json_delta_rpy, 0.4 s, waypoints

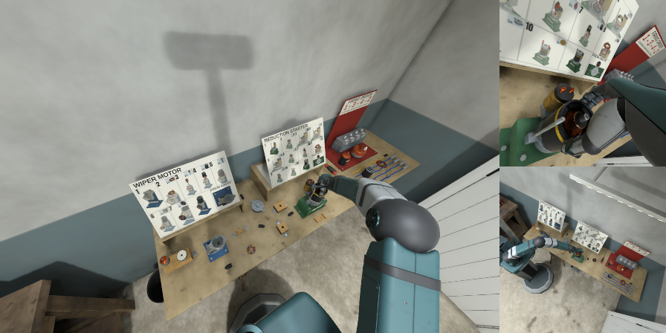R 532 487 207, 0 -1 -100, 70 71 0, 69, tips 15 7 125, 23 90 126, 6 91 125. Base. Head 62 50. Camera -23 242 961, 30 57 -77, 88 -47 0

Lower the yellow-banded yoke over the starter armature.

{"arm": {"position": {"x": 0.7, "y": 0.9, "z": -8.9}, "rotation": {"roll": 0.1, "pitch": 0.0, "yaw": 0.1}, "grip": 0.56, "thumb": {"thumb_x": 1.8, "thumb_y": 30.0, "thumb_z": -4.0}, "index": {"index_x": -1.7, "index_y": -16.8, "index_z": -0.2}, "middle": {"middle_x": 0.1, "middle_y": -14.4, "middle_z": -1.8}}, "base": {"forward": 0.1, "left": 0.0, "turn_left": 0.0}}
